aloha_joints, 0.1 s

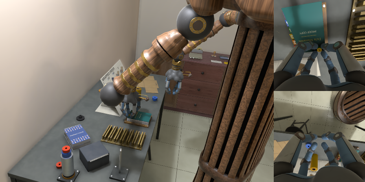R joints 58 83 -133 115 61 -55 -16, 497 -305 131, 0 0 -100, 8 100 0, 28, tips 0 -24 179, 24 0 178, 0 24 179, -24 0 179. L joints 42 42 -103 93 41 -84 40, 551 63 49, -1 0 -100, -94 35 1, 23, tips 0 21 178, 21 0 179, 0 -22 178, -21 0 179. Torso joints 581. Base. Camera -338 946 878, 61 -64 -46, -69 -72 7
[0.730, 0.727, -1.801, 1.629, 0.713, -1.464, 0.695, 0.12, 0.000, 0.021, 0.178, 0.021, 0.000, 0.179, 0.000, -0.022, 0.178, -0.021, 0.000, 0.179, 1.010, 1.448, -2.330, 2.004, 1.059, -0.964, -0.284, 0.14, 0.000, -0.024, 0.179, 0.024, 0.000, 0.178, 0.000, 0.024, 0.179, -0.024, 0.000, 0.179, 0.581, 0.000, 0.000, 0.000]

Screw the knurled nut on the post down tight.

[0.767, 0.619, -1.721, 1.636, 0.605, -1.533, 1.071, 0.12, 0.000, 0.021, 0.178, 0.021, 0.000, 0.179, 0.000, -0.021, 0.178, -0.020, 0.000, 0.179, 1.010, 1.448, -2.329, 2.005, 1.060, -0.964, -0.284, 0.14, 0.000, -0.024, 0.179, 0.024, 0.000, 0.179, 0.000, 0.024, 0.179, -0.024, 0.000, 0.178, 0.580, 0.000, 0.000, 0.000]
